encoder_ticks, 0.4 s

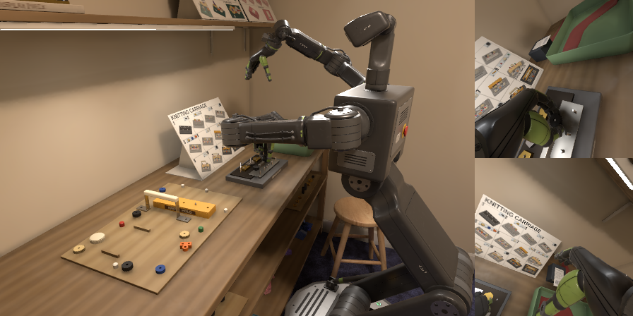R joints 114 35 -78 82 -102 93 -135, 563 -178 385, 0 0 -100, 100 0 0, 96, tips 15 -12 123, 21 106 124, 4 106 125, -13 107 122, -28 104 102. L joints 82 13 -96 100 49 -64 63, 459 -89 51, -1 1 -100, -83 56 1, 19, tips 17 -31 124, 23 -65 125, 7 -64 125, -10 -40 61, -21 -40 55. Torso joints 371. Base. Camera -219 1031 574, 56 -74 -37, -80 -59 -1
3340,2449,1165,2981,892,3105,515,96,15,-12,123,21,106,124,4,106,125,-13,107,122,-28,104,102,2984,2194,953,3188,2601,1316,2769,19,17,-31,124,23,-65,125,7,-64,125,-10,-40,61,-21,-40,55,371,0,0,2048

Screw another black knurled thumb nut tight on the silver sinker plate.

3339,2450,1165,2983,892,3105,516,96,15,-12,123,21,106,124,4,106,125,-13,107,122,-28,104,102,3005,2224,937,3166,2704,1449,2554,4,15,-42,120,23,-59,123,6,-59,123,-10,-40,58,-21,-40,52,371,0,0,2048
